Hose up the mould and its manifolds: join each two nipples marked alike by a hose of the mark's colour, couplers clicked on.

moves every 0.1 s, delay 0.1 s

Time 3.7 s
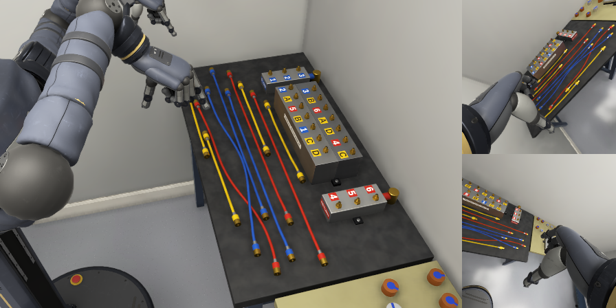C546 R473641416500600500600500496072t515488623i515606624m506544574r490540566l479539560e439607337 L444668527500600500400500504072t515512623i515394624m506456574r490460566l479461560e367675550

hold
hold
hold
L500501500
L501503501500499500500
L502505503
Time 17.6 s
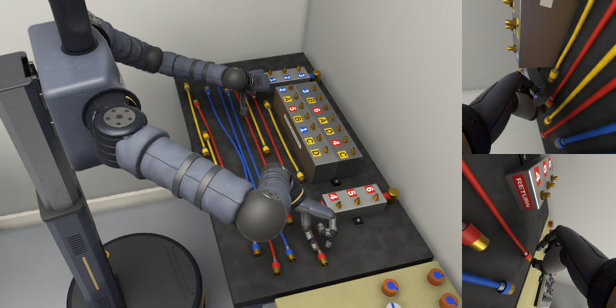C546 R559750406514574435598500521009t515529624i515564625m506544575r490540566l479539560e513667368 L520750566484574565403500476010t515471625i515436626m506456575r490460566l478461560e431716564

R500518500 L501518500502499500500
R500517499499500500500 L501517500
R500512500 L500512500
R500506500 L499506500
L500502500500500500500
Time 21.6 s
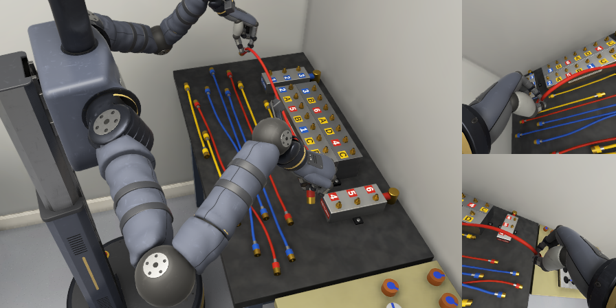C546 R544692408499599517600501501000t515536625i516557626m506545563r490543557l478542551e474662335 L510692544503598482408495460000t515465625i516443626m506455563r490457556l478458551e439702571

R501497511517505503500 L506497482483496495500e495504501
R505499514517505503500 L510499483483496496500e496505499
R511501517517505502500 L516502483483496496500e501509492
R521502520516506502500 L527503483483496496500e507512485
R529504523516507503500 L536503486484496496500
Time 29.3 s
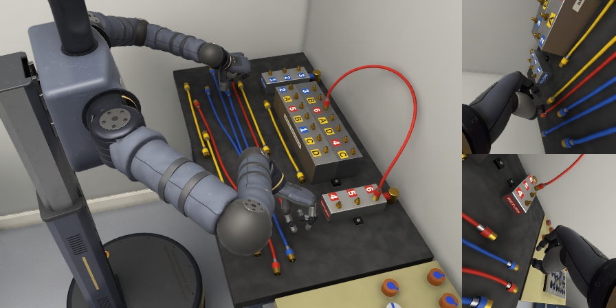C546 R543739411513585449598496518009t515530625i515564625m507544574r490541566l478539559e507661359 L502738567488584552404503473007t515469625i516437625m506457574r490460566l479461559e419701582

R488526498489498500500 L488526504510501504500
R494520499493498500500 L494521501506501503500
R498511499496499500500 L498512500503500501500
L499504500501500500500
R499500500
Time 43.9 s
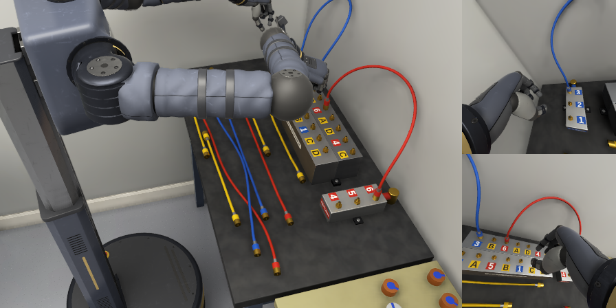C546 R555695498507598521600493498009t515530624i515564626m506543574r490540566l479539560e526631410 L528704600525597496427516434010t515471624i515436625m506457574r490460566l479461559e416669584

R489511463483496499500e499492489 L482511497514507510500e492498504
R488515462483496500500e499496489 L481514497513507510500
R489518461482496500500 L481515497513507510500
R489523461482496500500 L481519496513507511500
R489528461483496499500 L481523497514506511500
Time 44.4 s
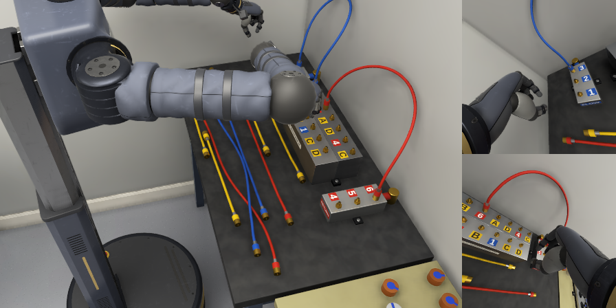C546 R549703476509599489599492508009t515530624i515564626m506543574r490540566l479539560e526628404 L517711599507598519416516448010t515471624i515436625m506457574r490460566l479461559e412667585

R489532463484496499500 L482526497513506510500
R489535465484497500500e500511502 L483528496512506509500
R490537466484497500500e500513505 L483531497512506509500
R490539468485496499500e498525502 L484532497512506509500
R491542471485496499500e497532501 L485534497512506509500
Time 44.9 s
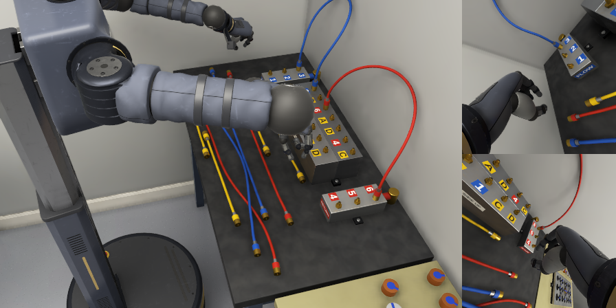C546 R544721454512591459598495517009t515530624i515564626m506543574r490540566l479539560e526634402 L506725598493590543408510462010t515471624i515436625m506457574r490460566l479461559e409671584

R492544473486497500500e495536502 L487535497511505509500
R493543477487497500500e493537502 L489536498510505508500
R494539482489498499500 L491534498509504506500
R496532489492498499500e492528506 L493529499507503505500
R498523495495498500500e492523502 L497521499504502503500
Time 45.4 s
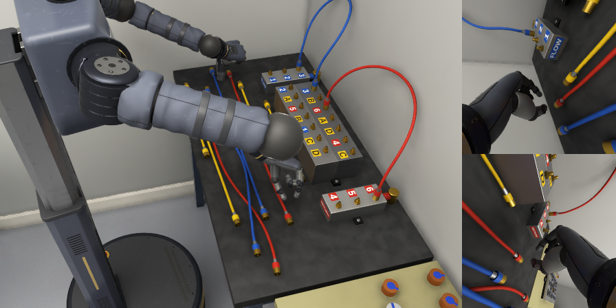C546 R540743439516577438597499524009t515530624i515564626m506543574r490540566l479539560e522652404 L499744598484577561404502473010t515471624i515436625m506457574r490460566l479461559e409678580

R499512498498499500500e495513500 L498511499502501501500
L499503499
hold
hold
R500500500
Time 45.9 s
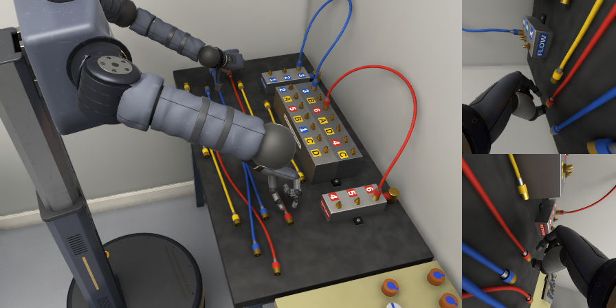C546 R539750438517574435597500526009t515530624i515564626m506543574r490540566l479539560e520659404 L498750598483574565403500475010t515471624i515436625m506457574r490460566l479461559e411680577

hold
R499505500499501500500 L500505500
R499514500499502500500 L500514500502499501500
R499519501499502500500 L500518500
R499518501 L501516500
R499513501 L500512500
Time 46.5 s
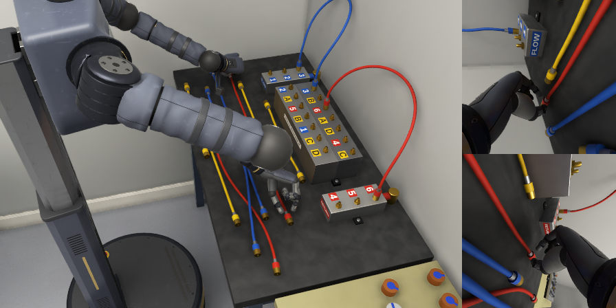C546 R539755438516573434597500523009t515530624i515564626m506543574r490540566l479539560e519663407 L498755598482573566403500474010t515471624i515436625m506457574r490460566l479461559e412682575

R499506499 L499507499
R500502499
L500500500
hold
hold
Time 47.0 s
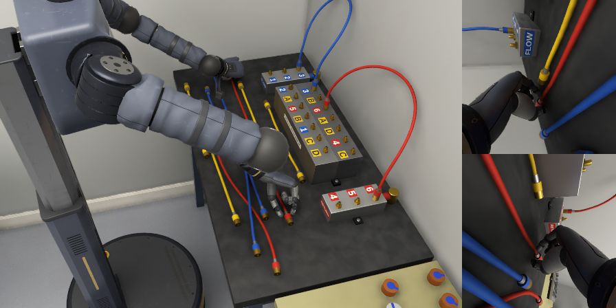C546 R539758438516573434597500523009t515530624i515564626m506543574r490540566l479539560e518665408 L498758598482573566403500474010t515471624i515436625m506457574r490460566l479461559e413684573

Rt500505500i500495500 Lt500495500i500504500
hold
Rt500505500i500494500 Lt500495500i500504500
Rt500505500i501493500 Lt500495500i500504500
Rt500505500i501493500 Lt500495500i500504500
Rt500505500i501491499 Lt500497500i500505500
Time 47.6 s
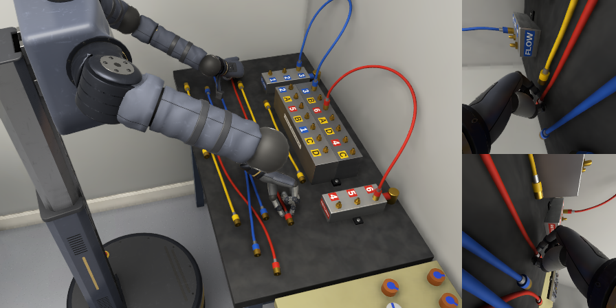C546 R539758438516573434597500523002t515535625i515561627m506543574r490540566l479539560e518665408 L498758598482573566403500474002t515466625i515440625m506457574r490460566l479461559e413684574

Rt500503499i501493498 Lt500498499i500503499
Rt501507497i502489496m500500498r500500499l500500499 Lt501493498i501507498m500500499r500500499l500500499
Rt501512495i502486494m500500497r500500497l501500497 Lt501489496i502510496m500500497r500500497l500500497
Rt501513496i502486495m500500497 Lt501488496i502511496l501500497
Ri502485495m500500497r500500497l501501497 Lt501488496i502512496m500500497r500500497
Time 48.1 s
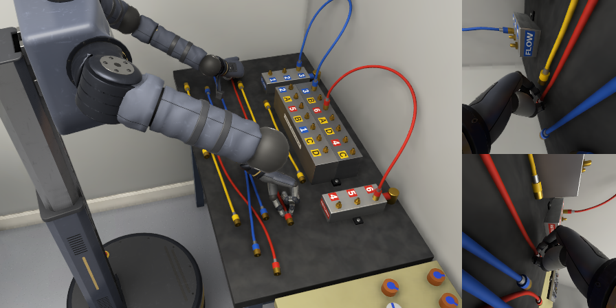C546 R539758438516573434597500523000t515536624i516558626m506543572r490540565l479539558e518665408 L498758598482573566403500474000t515464624i516442626m506457573r490460565l479461558e413684574

Rm500500497r500500497l501500497 Lm500500497r500500497l501499497
Rm500500497l500500498 Lm500500497
Rm500500497r500500497l500500498 Lm500500497r500500497l500500498
Lm500500497r500500497l500500498
R499495499501501500500t501513496m500500497r500501497l500501498 L500494500499500500500
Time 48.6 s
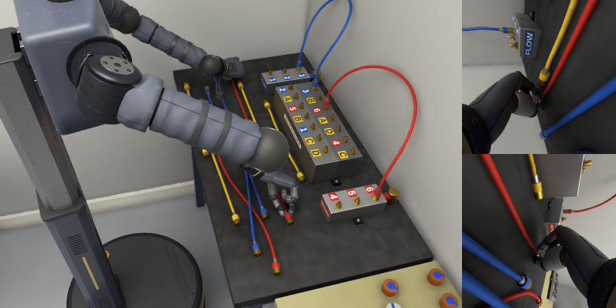C546 R539758438516573434597500523000t515536625i516557626m506544567r490540560l479540554e518665408 L498758598482573566403500474000t515463624i516442626m506456568r490460560l479461554e413684573

R499483498503501500500e506487492 L500483499498499499500m500500497r500499498l500499498
R501469497505501500500t501510497i502488496m500500497r500501498l500501498e509476483 L500469498495499498500e493485515
R501459495507501501500t501507498i502491497m500501498r500501499l500501499e508470472 L500459495493499498500e490479519
R501452492510501501500m500501500r500501500l500501500e505467463 L500451492491499497500m500499498r499499499l500499499e489478518
R501449489511502501500t501509498i502490497e501465458 L501449489489499497500e490478517
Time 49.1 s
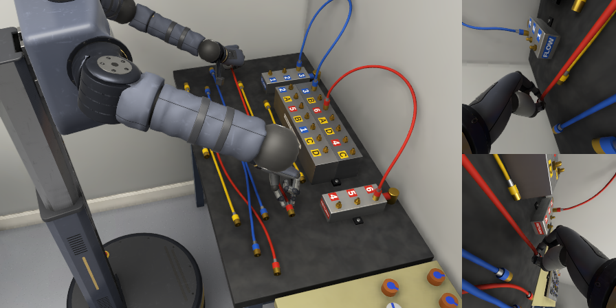C546 R539744437514579441598499522000t515536625i516557626m507544564r490542557l478541552e521656400 L498744596484579559404501473000t515463624i516442626m506456565r491459557l479460552e410678579

R502449487512503502500t500510497i501489496e496464455 L502448486488498497500
R502451486513503502500t500512497i501487496m500500499r499501499e489468451 L502449483486498497500r500498499l500499500
R502451486515503502500t501513496i502486495l500500499e482470449 L502450481485497496500
R502452485516503502500i502485495e475473447 L502451479484497496500
R502456485516503503500t501514495m500500499e470478450 L503455478483497496500
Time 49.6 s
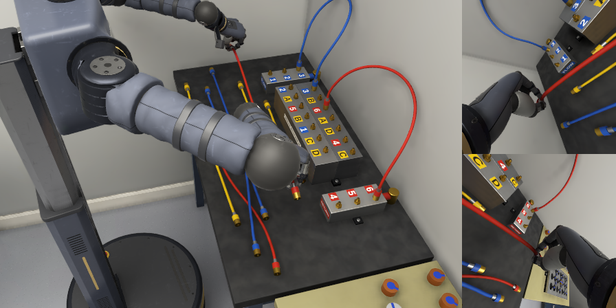C546 R540716430509593463599497516000t515536625i516557626m507545564r490543557l478542552e517638374 L499716586488592536405500469000t515463624i516442626m506455563r490457556l478458551e405667587

R502461486517504503500e466484453 L503459477483497495500
R502466487518504502500r500501499e464490459 L504465476483497495500
R502471489517504503500 L504471475483496496500
R503477491517504503500 L504477475482496496500
R503482493518505503500 L504482474482497495500
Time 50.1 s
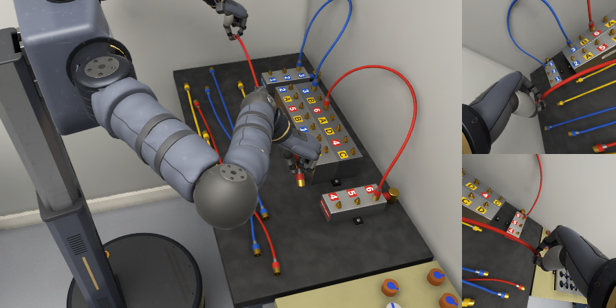C546 R541697425502600495600498508000t515536625i516557626m507545563r490543556l478542551e498630350 L502697571496600504407498463000t515463624i516442626m506455563r490457556l478458551e406662589

R502487494518505503500 L504487474483496495500
R502490495517505502500 L505490473483496495500
R503493497517505503500 L505493473483496495500
R504497499517505503500 L506497473483496496500
R505499501517505503500 L509499472482497496500
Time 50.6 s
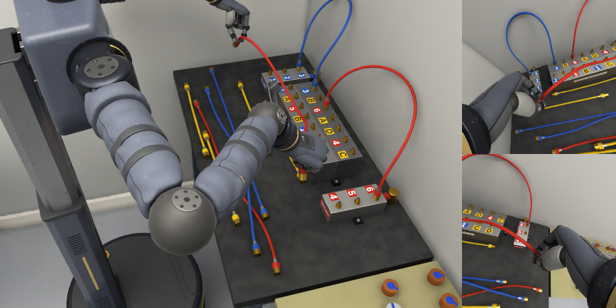C546 R542691423497596528600503499000t515536625i516557626m507545563r490543556l478542551e483630339 L505691555507596472410494457000t515463624i516442626m506455563r490457556l478458551e407664588

R507501503518506503500 L511501472482497495500
R512502507517506503500 L515502474483496495500
R517503510516507502500 L521503475484495496500
R525506513516508502500 L530504478484495495500
R535511515515508502500 L540507481486495495500
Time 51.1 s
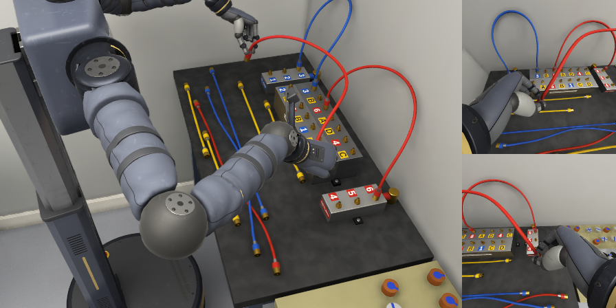C546 R549691428498582558599510489000t515536625i516557626m507545563r490543556l478542551e481631338 L514691539518580443412487454000t515463624i516442626m506455563r490457556l478458551e410673583

R541518513511507500500 L544510486489496495500
R542526506507505499500 L544514491493498495500
R540532501505503497500e530505522 L542518495497499496500
R538536500503502496500e528511524 L539521497499499496500
R535537502501501495500 L536525498501499495500
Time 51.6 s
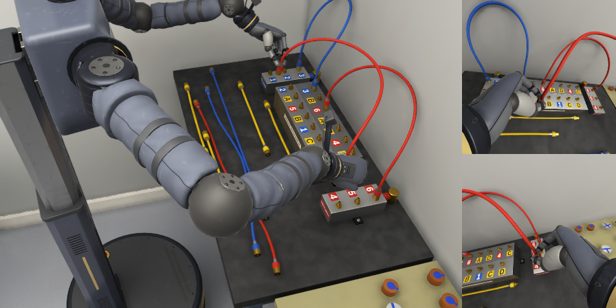C546 R571704433505570571598512482000t515536625i516557626m507545563r490543556l478542551e496633348 L538698533527569432413487452000t515463624i516442626m506455563r490457556l478458551e425681571

R532540505501501495500 L534531498502499494500
R528540508501501494500 L529535497502500494500
R521539509501500494500 L522536497502500494500e512506483
R512534507501500494500 L514532498502499495500e507505487
R505526504500501495500 L506525499502499496500
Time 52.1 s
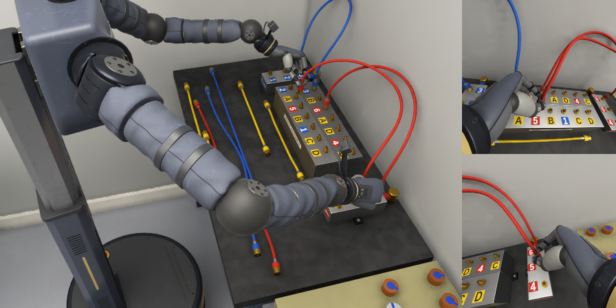C546 R586726438510568573598504482000t515536625i516557626m507545563r490543556l478542551e505651361 L555716531534567434413496452000t515463624i516442626m506455563r490457556l478458551e436685560

R501516501 L501516499501500497500
R500505500500501498500 L499507500
hold
hold
hold
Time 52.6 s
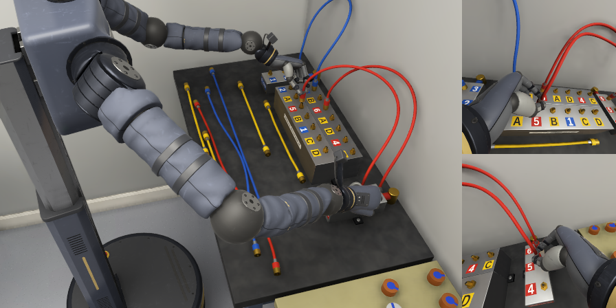C546 R587732438514567573598500481000t515536625i516557626m507545563r490543556l478542551e503662364 L556722531536566435413500451000t515463624i516442626m506455563r490457556l478458551e437687557

R500500500
hold
hold
hold
hold
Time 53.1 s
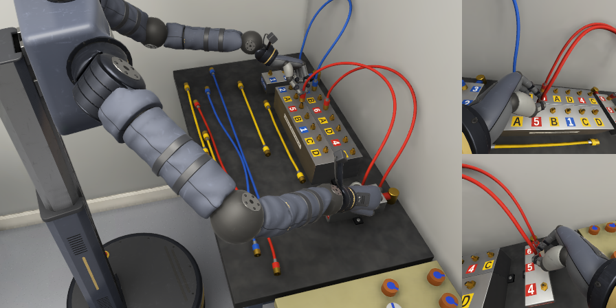C546 R587732438514567573598500481000t515536625i516557626m507545563r490543556l478542551e503662364 L556722531536567435413500451000t515463624i516442626m506455563r490457556l478458551e437687557

hold
R501501500502500501500 L500502500501500499500
R501503501503500502500 L500505500502500497500
R500505501502500501500 L500506499
R500504500 L500505499
R500505500 L500505500
R500505500 L499506500
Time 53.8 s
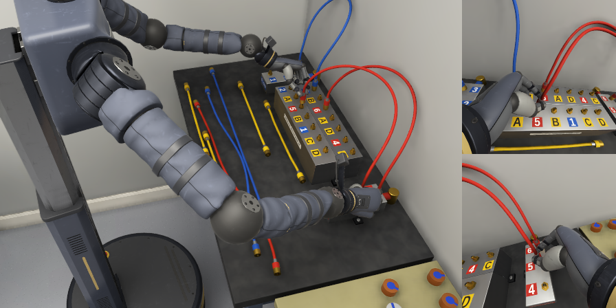C546 R588734438513565575598502481000t515536625i516557626m507545563r490543556l478542551e502664365 L556724531538567436413503451000t515463624i516442626m506455563r490457556l478458551e436688557

R499506500 L499507500
R500507500 L500507500
R500507500 L500506500
hold
hold
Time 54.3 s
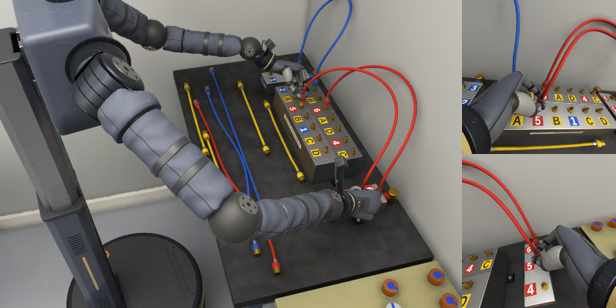C546 R588736438514565575598501481000t516536625i516557626m507545563r490543556l478542551e502666366 L556726531538566436413504451000t516463624i516442626m506455563r490457556l478458551e437688556

R499505500
L500505500
hold
hold
R500510500 L500510500
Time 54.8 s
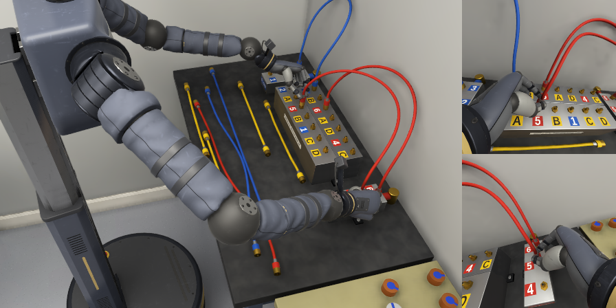C546 R588736438514565575598501481000t516536625i516557626m507545563r490543556l478542551e502666366 L556726531538566436413504451000t516463624i516442626m506455563r490457556l478458551e437688556

R500515500t500516495i503483494 L500516500t500486495i502514495
R499519500i503482493 L500518500t500486495
R498521500t500516494 L499520501
R498523500 L499523501t499486495
R497525500 L501522500
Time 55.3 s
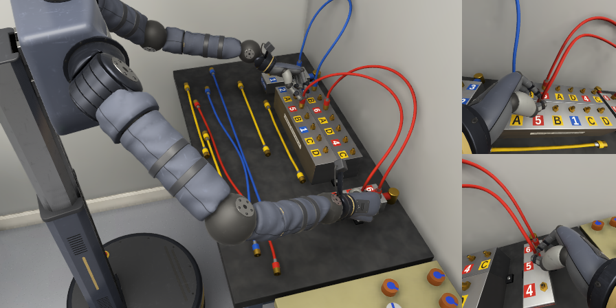C546 R588737438515564576598500481000t519537625i516557626m507545563r490543556l478542551e501669368 L556728531540566436413505451000t518463624i516442625m506455563r490457556l478458551e438688555

R497524500 L500522499
L500522499
hold
hold
hold
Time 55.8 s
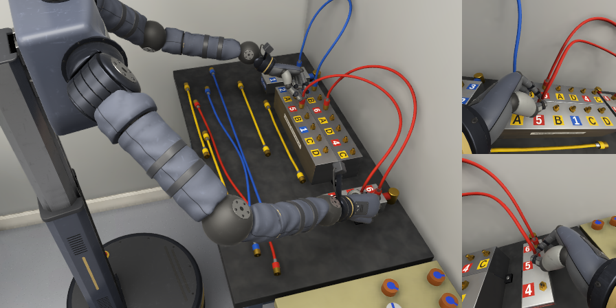C546 R588738438515563576598500481000t519536625i516556626m507545563r490543556l478542551e500671368 L556728531541565436413506451000t518463624i516442625m506455563r490457556l478458551e438688554

hold
hold
hold
hold
R499513501 L501513500
